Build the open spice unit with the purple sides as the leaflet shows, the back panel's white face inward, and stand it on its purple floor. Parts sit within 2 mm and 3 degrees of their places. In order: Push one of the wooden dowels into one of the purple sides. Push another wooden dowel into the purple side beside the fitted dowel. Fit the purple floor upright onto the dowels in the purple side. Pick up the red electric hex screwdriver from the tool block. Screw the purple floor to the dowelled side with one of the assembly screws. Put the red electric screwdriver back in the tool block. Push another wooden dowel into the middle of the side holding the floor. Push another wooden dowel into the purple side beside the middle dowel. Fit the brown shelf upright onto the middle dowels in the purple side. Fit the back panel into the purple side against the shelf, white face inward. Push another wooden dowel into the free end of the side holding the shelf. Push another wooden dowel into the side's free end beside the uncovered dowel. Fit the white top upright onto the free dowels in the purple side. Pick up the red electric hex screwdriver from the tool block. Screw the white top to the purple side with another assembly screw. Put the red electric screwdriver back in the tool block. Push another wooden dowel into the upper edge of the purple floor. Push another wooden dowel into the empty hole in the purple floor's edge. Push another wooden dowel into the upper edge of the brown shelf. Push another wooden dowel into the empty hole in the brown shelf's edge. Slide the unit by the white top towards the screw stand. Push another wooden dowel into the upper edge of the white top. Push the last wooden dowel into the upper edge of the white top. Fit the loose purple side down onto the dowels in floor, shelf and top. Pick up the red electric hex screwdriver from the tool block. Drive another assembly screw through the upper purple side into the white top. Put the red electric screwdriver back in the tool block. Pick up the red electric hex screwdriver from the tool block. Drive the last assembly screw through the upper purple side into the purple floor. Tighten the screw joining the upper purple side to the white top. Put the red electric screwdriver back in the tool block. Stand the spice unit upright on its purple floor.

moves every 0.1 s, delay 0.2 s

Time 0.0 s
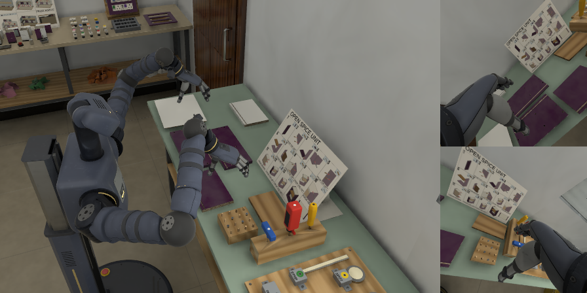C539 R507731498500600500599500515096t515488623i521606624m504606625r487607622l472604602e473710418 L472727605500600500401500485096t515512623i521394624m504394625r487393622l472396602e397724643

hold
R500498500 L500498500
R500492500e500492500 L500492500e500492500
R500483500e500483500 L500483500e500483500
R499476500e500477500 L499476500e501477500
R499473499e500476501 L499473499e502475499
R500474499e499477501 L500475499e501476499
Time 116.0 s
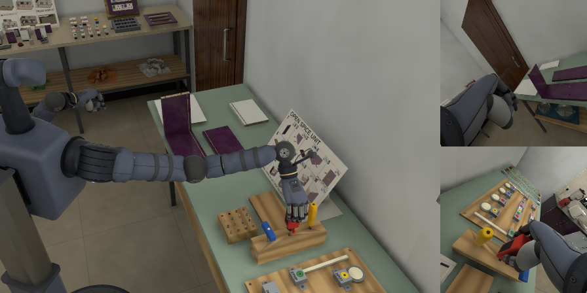C539 R567761480500600500536500407034t518522624i517572625m503571625r487570621l472568609e478730500 L381729589534588534459546422000t521456580i517452624m506457574r490460566l478461560e295753560

R498457500500498500500e505480507
R492463502500492500500
R486468503500486500500t500549476i504467488m502483494r501494499
R482472504500482500500
R481472504500481500500
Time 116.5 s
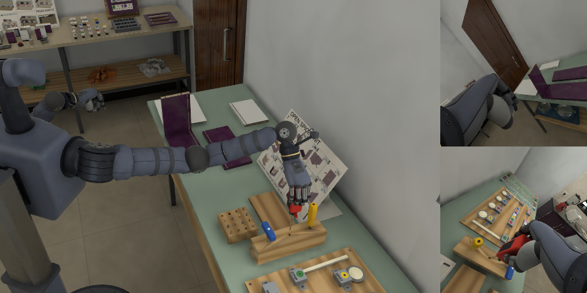C539 R566742480500600500538500407034t519523624i516573625m503571625r487569621l472567609e480722503 L381729590534588534459546422000t521456580i517452624m506457574r490460566l478461560e295753560

R481471504500481500500t501549475i493473489r501491497
R482471504500482500500t502546476i492488495m501478491r502488496
R482471504500482500500
R482472504500481501500t505544477i496485494m503475490e496491512
R482471504500481501500e495485516
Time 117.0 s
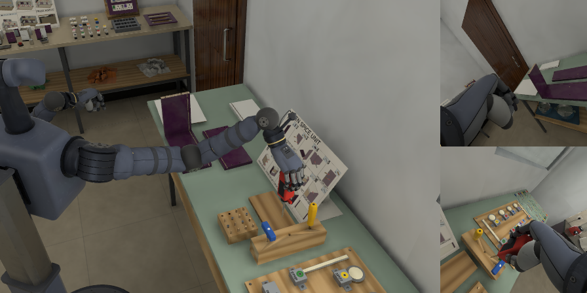C539 R556725483500600500568500427027t514526623i524561623m502575626r486573622l472567609e475725508 L381729590534588534459546422000t521456580i517452624m506457574r490460566l478461560e295753560

R482471504500482500500e494481519
R482472504499482500500e492477522
R482473503499482500500e492472522
R482475504500481500500e492470520
R482479504500481500500e491472518
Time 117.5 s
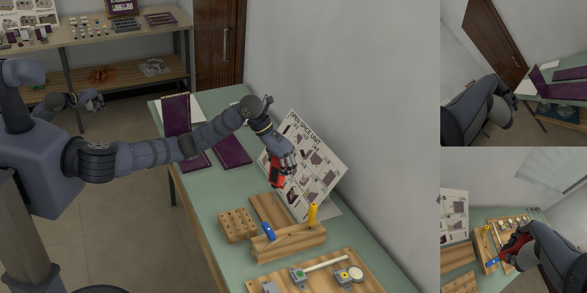C539 R548712485500600500587500451027t514526623i524562624m501575626r486573622l472567609e472717517 L381729590534588534459546422000t521456580i517452624m506457574r490460566l478461560e294753560

R482485503500482500500e490476516
R482491504500482500500e489477515
R482498504500481501500e488481514
R482504504499481501500e487484514
R483511504499482500500e486486513 Le501501501
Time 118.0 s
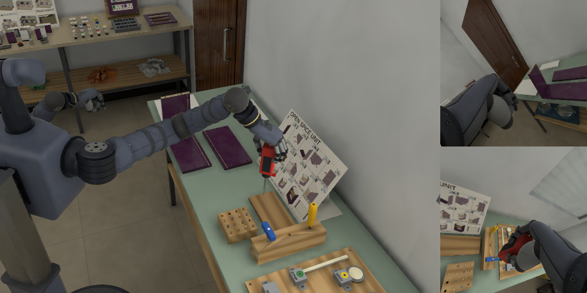C539 R537702487500600501599500487027t514526623i524562624m501575626r486573622l472567609e467703526 L381729589535588534459546422000t521456580i517452624m506457574r490460566l478461560e294753560

R483517505500482500500e485489513
R482521504500482500500e485485513
R482526503500481500500i496483493m504474489e488491510
R482526504500481500500e492501506 Le499499500
R482527504500482500500e496508502
